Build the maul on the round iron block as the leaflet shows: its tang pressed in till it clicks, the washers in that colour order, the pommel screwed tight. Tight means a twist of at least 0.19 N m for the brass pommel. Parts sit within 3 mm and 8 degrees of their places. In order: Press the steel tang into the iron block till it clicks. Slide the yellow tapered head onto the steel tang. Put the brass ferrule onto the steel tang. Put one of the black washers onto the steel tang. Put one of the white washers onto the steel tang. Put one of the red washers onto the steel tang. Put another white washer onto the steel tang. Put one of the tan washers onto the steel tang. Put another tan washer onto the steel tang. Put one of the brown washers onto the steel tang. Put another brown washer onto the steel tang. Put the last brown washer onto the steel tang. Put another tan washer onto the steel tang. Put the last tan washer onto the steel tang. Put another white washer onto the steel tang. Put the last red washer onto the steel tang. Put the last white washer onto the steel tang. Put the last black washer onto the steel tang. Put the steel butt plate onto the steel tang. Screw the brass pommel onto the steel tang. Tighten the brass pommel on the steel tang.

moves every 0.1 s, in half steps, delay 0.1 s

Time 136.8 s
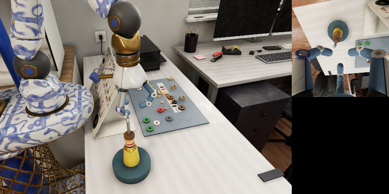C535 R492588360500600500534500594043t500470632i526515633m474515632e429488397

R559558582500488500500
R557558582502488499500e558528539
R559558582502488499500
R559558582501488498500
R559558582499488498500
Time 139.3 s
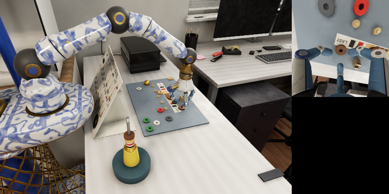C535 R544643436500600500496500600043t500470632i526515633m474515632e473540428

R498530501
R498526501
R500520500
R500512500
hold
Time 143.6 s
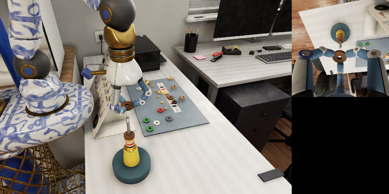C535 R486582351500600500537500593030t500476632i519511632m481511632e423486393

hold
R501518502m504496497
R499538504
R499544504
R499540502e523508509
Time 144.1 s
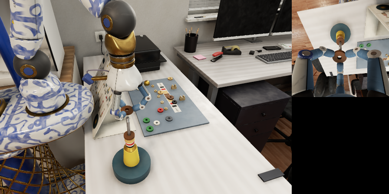C535 R486587352500600500537500593030t500476632i519511632m480511632e425487393

R498530501
R501524502
R500532500
R500548500
R500564500
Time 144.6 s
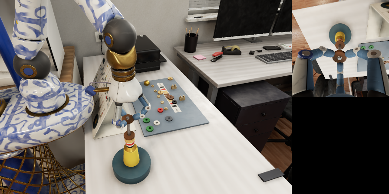C535 R486596352500600500537500593030t500476632i519511632m480511632e430489395

R500568500
R500554500
R500534500
R498516501
hold
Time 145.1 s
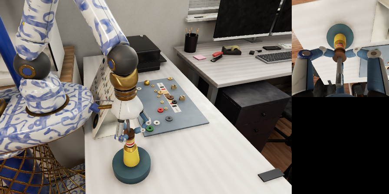C535 R486610352500600500537500593030t500475632i519511632m480511632e440493394

R500500500
hold
Rt500502499i498498499m503498499
Rt500501500i499499500m501499500
Rt500499500i500501500m499500500
Rt500499500i501501500m499501500
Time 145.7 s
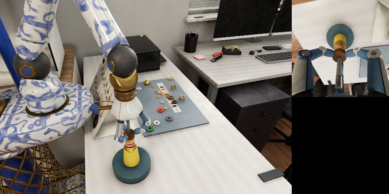C535 R486610352500600500537500593032t500475633i520511633m480511633e440493394

Rt500498499i502501499m498501499
Rt500498499i502501499
Rt500495500i505503500m496503500
Rt500497500
Rm497502501
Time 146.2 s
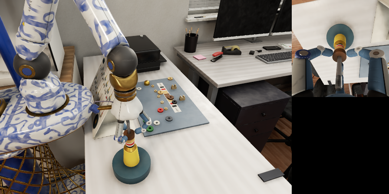C535 R486610352500600500537500593040t500470632i523513632m477513632e440493394

Ri502501500
R500496500m499501500
R500478500
R500454500
R500424500
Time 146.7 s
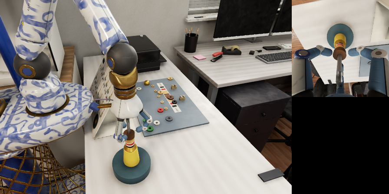C535 R486607352500600500537500593044t500470632i526515632m474515632e439492394

R501408504
R510412522
R520432546
R531478572501496502500
R539522587e520506530
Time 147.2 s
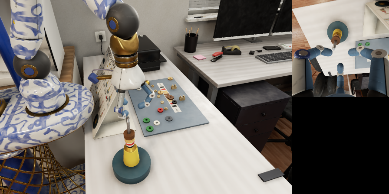C535 R489587359501600499537500593044t500470632i526515632m474515632e425487395

R543548592502496499500e537514538
R543552594502496499500
R541552593502494499500
R541550593
R541550593499496498500
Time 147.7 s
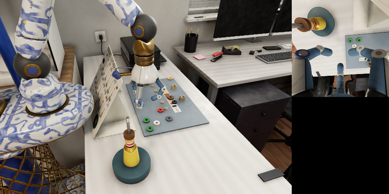C535 R499599383499600500533500595044t500470632i526515632m474515632e434491404

R541550593499496498500
R543552592501494498500
R543552592
R541552593502496499500
R541550593502496499500
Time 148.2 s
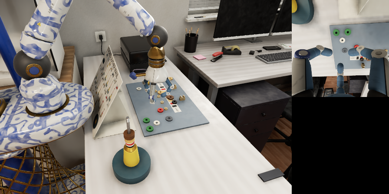C535 R510613407500600499529501596044t500470632i526515632m474515632e445499415

R543552594501496498500e536550553
R543552594501496498500e534554553
R543552592501496498500e533556549
R543550592501496498500
R543552592501496498500
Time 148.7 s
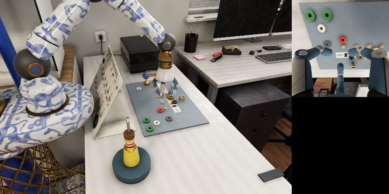C535 R522628434499600499525501597044t500470632i526515632m474515632e456516431

R543552592501496498500
R542550590501496498500
R538546583501496498500
R529536565
R522524546501498498500
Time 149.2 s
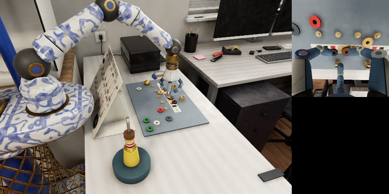C535 R530640454499600499522501597044t500470632i526515632m474515632e462531439

R512512524
hold
hold
hold
hold
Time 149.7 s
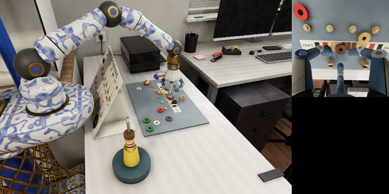C535 R532642459500600500522500598044t500470632i526515632m474515632e464537441

R500514500
R498528499502498499500
R498534499
R496532499
R499526502
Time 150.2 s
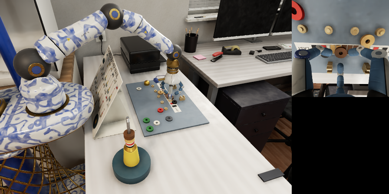C535 R532648458500600500521499598044t500470632i526515632m474515632e465539441

R501522502
R500512500
R499504498
R499500498500500500500
hold
R500500500i498499500m502499500
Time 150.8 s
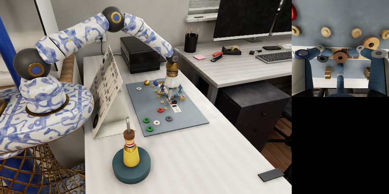C535 R532651459500600501521499598044t500470632i526515632m474515632e466542441

Rt500503500i496498500m504497500
hold
Rt500505500i496498500m504498500
Rt500504500i496498500m504498500
Rt500504500m504498500
Ri501500500m500500501
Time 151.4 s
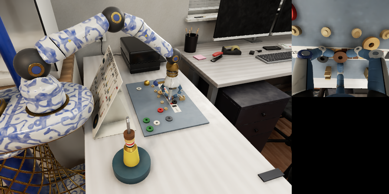C535 R532651459500600500521499598033t500475632i521512632m479512632e466542441

Rt500500499i498499499m502499499
Rt500501498i495497497m505497497
Rt500501499
R500496500t500503499i495497498
R500476500e493490506
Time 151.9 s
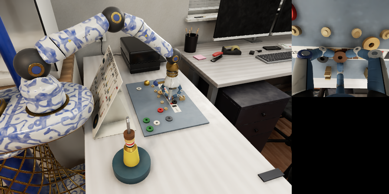C535 R532651459500600500521499598031t500475632i520511632m481511632e466542441

R499452496
R489430480
R481416459501502502500
R471420435499504502500
R464432416499506502500
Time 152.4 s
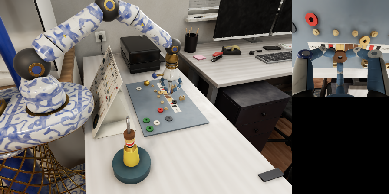C535 R530636453500600501522499598030t500476632i520511632m481511632e462531440

R460440409499506502500
R459442407499506502500
R459442407498506501500e463436460
R459440407499506502500e461442461
R459440407499506502500
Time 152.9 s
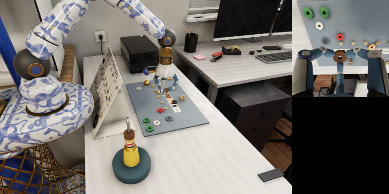C535 R518618427501600501528499596030t500476632i520511632m481511632e451508427

R459442407499506502500
R459442407499506502500
R459442407499506502500
R461442407499506502500
R461442407499506502500
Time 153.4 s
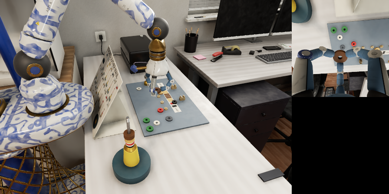C535 R508603403500600501533499594030t500476632i520511632m481511632e440495413

R459440407499506502500
R459442407499506502500
R459444407499508502500
R459446405499508502500
R458452403498506501500
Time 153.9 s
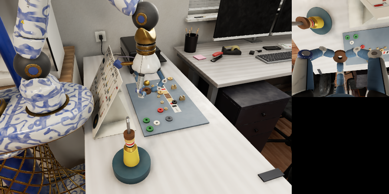C535 R499589382500600501538499592030t500476632i520511632m481511632e430489403

R457462400
R457474400
R461484405
R468490426499500502500
R478496448
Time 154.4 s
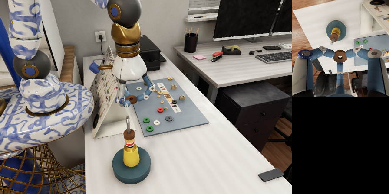C535 R487581355500600501540499592030t500476632i520511632m481511632e423486394

R489500474e509502502
hold
hold
hold
R499518498
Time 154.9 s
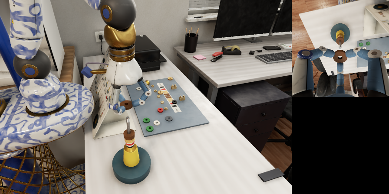C535 R486581352500600500540500592030t500476632i520511632m481511632e424486394

R500536500
R502546499
R502542499
R500532500
R498524501
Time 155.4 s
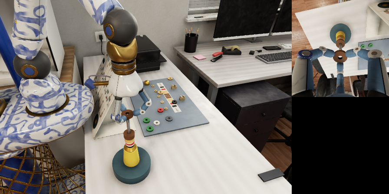C535 R486591352499600500540500592030t500476632i520511632m481511632e429488395

R498528501
R500540500
R502556499
R500562500
R500550500
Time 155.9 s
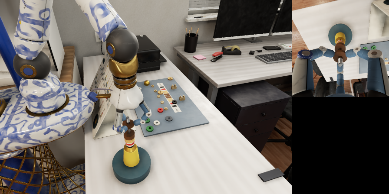C535 R486602352499600500540500592030t500476632i520511632m481511632e435490395

R500534500
R500516500
hold
hold
Rt500502500i497498499m503499499
Rt500501500i499499500m501500500
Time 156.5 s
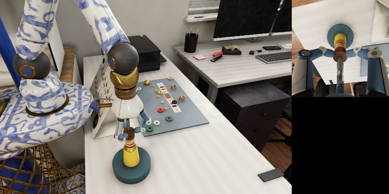C535 R486608352499600500540500592030t500476632i520511632m481511632e440493395

Rt500499500i501500500m499500500
Ri501501500m499501500
Rt500498499i501501499m498501499
Rt500497499i502501499
Rt500497500i502501500m498501500
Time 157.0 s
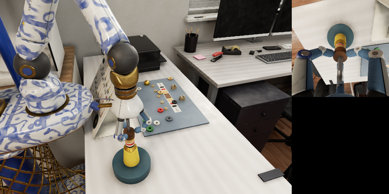C535 R486608352500600500540500592034t500473632i522512632m479512632e440493395

Rt500499500i502502500m497502500
Rt500500501i502501501m497502501
hold
R500496500
R500478500
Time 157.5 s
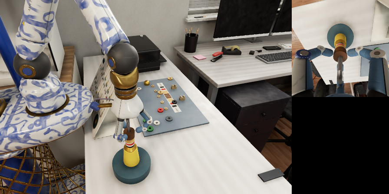C535 R486608352500600500540500592040t500472632i524514632m476514632e440493395

R500456500i500501500
R500428500
R501410504e448478505
R512414524500494500500
R527436547501488502500
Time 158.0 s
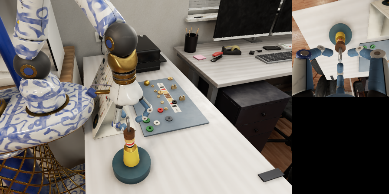C535 R486594352500600500540500592041t500472633i524514633m475514633e431489395

R540480568501480502500
R548518582500476500500
R550540590500474500500
R549542593500474500500
R547544593502474499500
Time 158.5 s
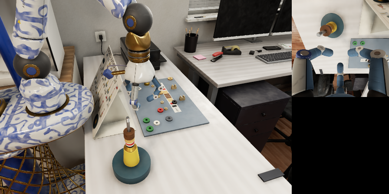C535 R496590370499600499523501597041t500472633i524514633m475514633e430489400

R545544592502474499500
R541544593502474499500
R539544595501474498500e534526543
R537546596501472498500
R535546594499472498500
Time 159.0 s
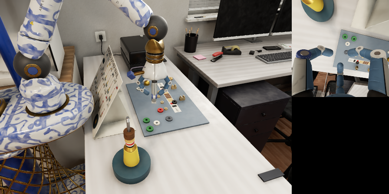C535 R507602394499600500500500600041t500472633i524514633m475514633e441495410

R533546595501472498500
R529546596501472498500
R525548597501472498500
R523548597502472499500
R519548598502472499500
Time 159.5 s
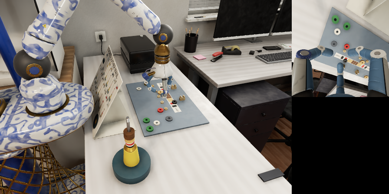C535 R515615419499600499474501597041t500472633i524514633m475514633e449503420

R517550597501470498500
R513550598501470498500e519546549
R509550599499470498500
R505550600499470498500
R503550598501470498500
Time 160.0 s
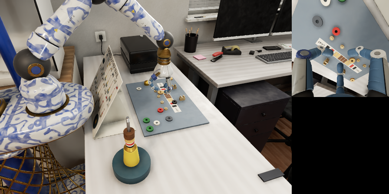C535 R519630448499600499447501585041t500472633i524514633m475514633e456518435

R499550593502472499500
R498546587502474499500
R499536568501478498500
R500524548501484498500
R500510523
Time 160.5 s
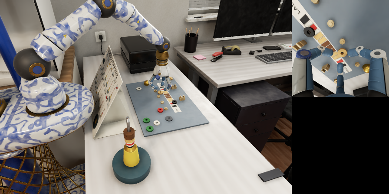C535 R519641468500600499430500572041t500472633i524514633m475514633e459529442

hold
hold
hold
R499514498
R498528499
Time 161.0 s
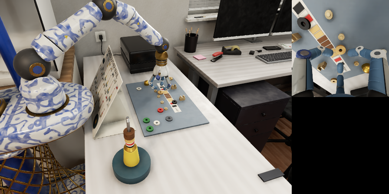C535 R519642471500600500428500569041t500472633i524514633m475514633e459531443

R498532499502500501500
R498528499
R499524498e502516508
R500522500e501516510
R500514500e502510506
